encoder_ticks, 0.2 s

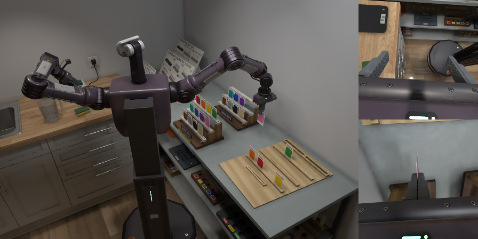R joints 21 135 -70 94 -47 40 52, 146 -677 194, -1 3 -100, -36 93 4, 0. L joints 42 131 -35 117 -54 66 50, 333 379 360, 22 -60 -77, -94 -35 0, 110. Torso joints 776. Base. Camera -1267 -130 1162, 82 -4 -57, -8 -100 -5
2285,3587,1246,3123,1515,2505,2642,0,2528,3534,1652,3381,1435,2796,2614,110,776,0,0,2048

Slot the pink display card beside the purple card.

2219,3553,1359,3094,1476,2520,2679,0,2528,3534,1653,3381,1435,2796,2614,110,776,0,0,2048
